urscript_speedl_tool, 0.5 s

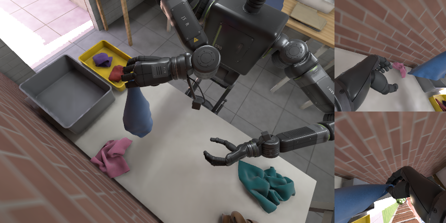R -80 410 287, -63 70 33, -75 -46 -47, 0, tips 16 43 123, 22 57 125, 5 54 124, -12 50 122, -27 52 110. L 224 651 150, -80 36 48, 51 0 86, 50, tips 15 -14 125, 22 -79 125, 4 -79 126, -13 -80 122, -27 -82 109. Base. Camera 892, 6 90 42, 100 -7 0

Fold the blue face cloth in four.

speedl(in_tool([-0.001, 0.004, 0.005, -0.02, -0.08, 0.04]), a=5) # right
rq_move(255) # right
set_thumb([0.000, 0.000, 0.000]) # right
set_index([0.000, 0.000, 0.000]) # right
set_middle([0.000, 0.000, 0.000]) # right
set_ring([0.000, 0.000, 0.000]) # right
set_little([0.000, 0.000, 0.000]) # right
speedl(in_tool([-0.001, 0.000, 0.000, 0.00, 0.00, 0.00]), a=5) # left
rq_move(122) # left
set_thumb([0.000, 0.000, 0.000]) # left
set_index([0.000, 0.000, 0.000]) # left
set_middle([0.000, 0.000, 0.000]) # left
set_ring([0.000, 0.000, 0.000]) # left
set_little([0.000, 0.000, 0.000]) # left
set_base([0.000, 0.000, 0.000])
